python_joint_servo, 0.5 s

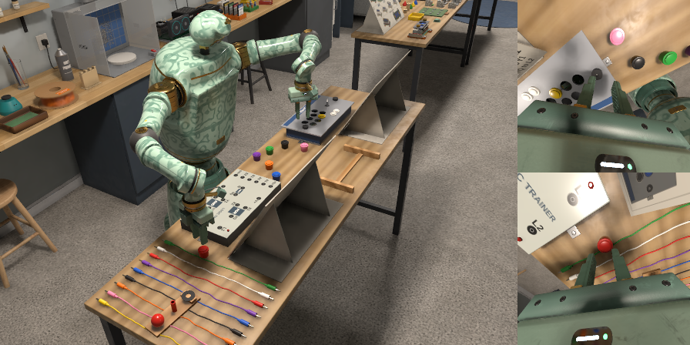R joints 103 63 -87 51 -128 110 56, 550 -600 76, 0 0 -100, 97 -25 0, 30. L joints 117 40 -96 112 134 -108 61, 480 155 125, -1 0 -100, -71 -71 1, 30. Torso joints 208. Base. Camera 1335 -1374 1035, -48 67 -56, 83 55 -5
right.servo_j([1.789, 1.106, -1.514, 0.885, -2.227, 1.928, 0.973])
right.gripper.move(0.030)
left.servo_j([2.034, 0.690, -1.674, 1.949, 2.343, -1.877, 1.062])
left.gripper.move(0.030)
torso.move(0.208)
base.move(0.000, 0.000, 0.000)

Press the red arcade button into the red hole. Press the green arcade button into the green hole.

right.servo_j([1.768, 1.095, -1.506, 0.873, -2.216, 1.901, 0.985])
left.servo_j([1.999, 0.398, -1.709, 1.985, 2.236, -1.733, 1.314])
